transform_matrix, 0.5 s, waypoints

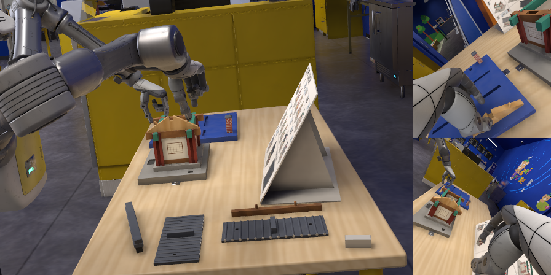R 532 -79 239, 9 26 -96, 32 91 28, 24, tips 14 23 134, 17 79 135, 7 47 80, -11 43 71. L 398 587 63, 0 0 -100, -100 8 0, 16, tips 15 -29 134, 16 -75 136, 7 -47 80, -11 -44 71. Base. Camera 558 -1387 536, 0 96 -27, 99 -3 -11
right matrix: -0.942 0.321 0.095 0.532 0.335 0.905 0.262 -0.079 -0.002 0.279 -0.960 0.239; gripper: 0.024; thumb: 0.014 0.023 0.134; index: 0.017 0.079 0.135; middle: 0.007 0.047 0.080; ring: -0.011 0.043 0.071
left matrix: -0.083 -0.997 0.000 0.398 -0.997 0.083 -0.002 0.587 0.002 0.000 -1.000 0.063; gripper: 0.016; thumb: 0.015 -0.029 0.134; index: 0.016 -0.075 0.136; middle: 0.007 -0.047 0.080; ring: -0.011 -0.044 0.071
base: 0.000 0.000 0.000

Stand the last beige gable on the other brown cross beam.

right matrix: -0.942 0.321 0.094 0.532 0.335 0.905 0.262 -0.079 -0.001 0.279 -0.960 0.239; thumb: 0.014 0.022 0.134; middle: 0.007 0.047 0.079; ring: -0.011 0.044 0.071
left matrix: -0.074 -0.997 -0.002 0.397 -0.997 0.074 -0.003 0.585 0.003 0.002 -1.000 0.026; gripper: 0.003; thumb: 0.017 -0.037 0.134; index: 0.017 -0.063 0.136; middle: 0.007 -0.046 0.079; ring: -0.011 -0.043 0.070
